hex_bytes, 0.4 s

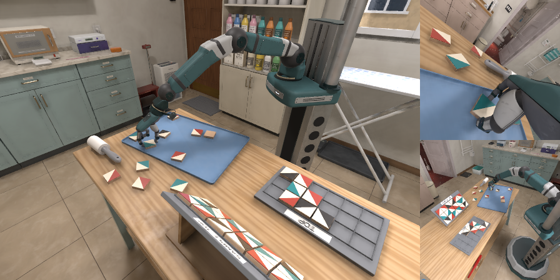R -275 532 736, -1 100 2, -90 0 -43, 28, tips 14 17 124, 15 77 126, 6 44 66. Base. Camera 554, 0 58 82, 100 1 0

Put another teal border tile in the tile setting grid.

7E68008017BCA1FAE9BCE7FE7F2803800812804800800839800800800
